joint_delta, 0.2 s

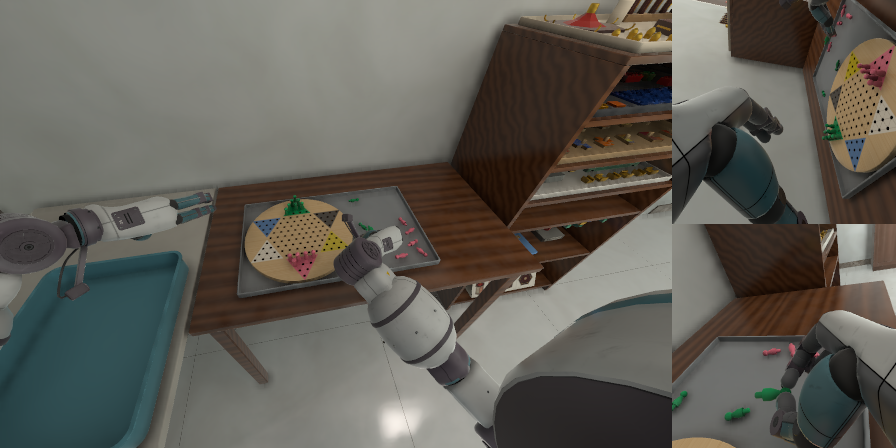R joints 19 19 -11 124 -37 -96 123, 599 -374 88, 70 -17 -69, -22 -97 2, 0, tips 25 43 133, 27 70 135, 9 54 82. L joints 63 52 -42 114 80 -40 -67, 730 113 267, 72 -24 -66, 12 97 -22, 119, tips 21 14 152, 30 -130 154, 6 -130 154. Torso joints 482. Base. Camera 187 -34 685, 62 -31 -72, -44 -90 0

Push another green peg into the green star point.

R484600516548669614390500t501506497i501493497m500501497 L501500500500499499501500t500500500i500500500m500500500 B500500500
